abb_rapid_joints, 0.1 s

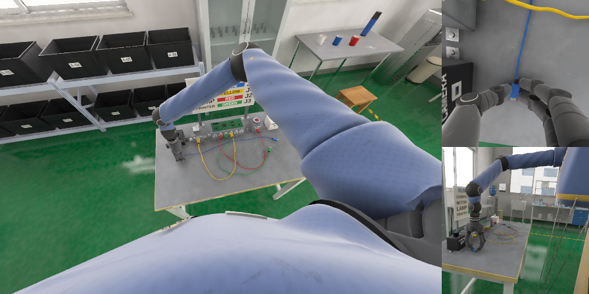R joints 84 -6 -122 87 -58 -4 -10, 620 219 22, 0 0 -100, -97 -24 0, 12, tips 0 -19 176, 15 17 177, -15 15 178. Torso joints 879. Camera 127 -8 880, 53 -5 -85, -9 -100 0
MoveAbsJ [84.4,-6.2,-122.5,86.6,-57.9,-4.0,-10.3], vmax, fine, tool0;
g_MoveTo 12.5;
Set_thumb [0.0,-19.0,175.8];
Set_index [15.2,16.7,177.5];
Set_middle [-15.2,15.3,177.6];
Set_torso [879.0];

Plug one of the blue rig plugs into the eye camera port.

MoveAbsJ [84.4,-6.2,-122.4,86.7,-58.1,-3.8,-10.2], vmax, fine, tool0;
g_MoveTo 12.2;
Set_thumb [0.0,-20.1,175.9];
Set_middle [-15.2,15.4,177.7];
